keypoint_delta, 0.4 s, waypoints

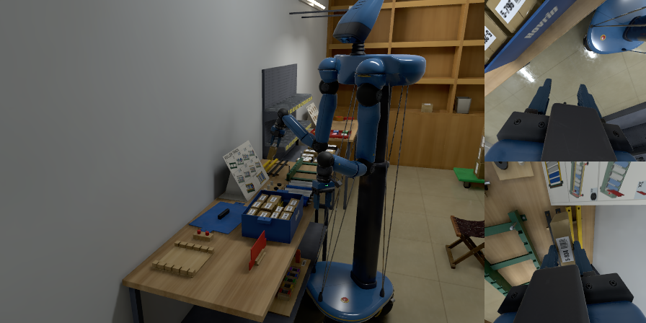R 207 614 2353, -22 96 18, -91 -27 32, 33. L 357 700 1531, -2 100 -2, 92 3 39, 53. Base. Camera 1700, -1 30 95, 100 2 0

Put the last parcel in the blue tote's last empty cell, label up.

R461498360479500473488500471 L500500500 B500500500
